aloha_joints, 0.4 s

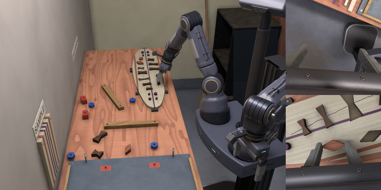R joints 35 14 -49 109 43 36 -86, 206 -601 64, 32 -16 -94, -45 -89 0, 47. L joints 23 -8 -1 90 -18 90 -26, 298 433 309, 0 0 -100, 0 -100 0, 110. Torso joints 532. Base. Camera 852 1043 1080, -26 -80 -54, -95 32 -2
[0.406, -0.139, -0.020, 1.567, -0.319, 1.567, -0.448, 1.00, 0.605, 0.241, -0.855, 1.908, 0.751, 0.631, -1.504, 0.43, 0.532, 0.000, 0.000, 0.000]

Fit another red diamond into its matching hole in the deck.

[0.406, -0.140, -0.019, 1.566, -0.320, 1.568, -0.448, 1.00, 0.650, 0.268, -0.833, 1.908, 0.802, 0.628, -1.563, 0.32, 0.532, 0.000, 0.000, 0.000]
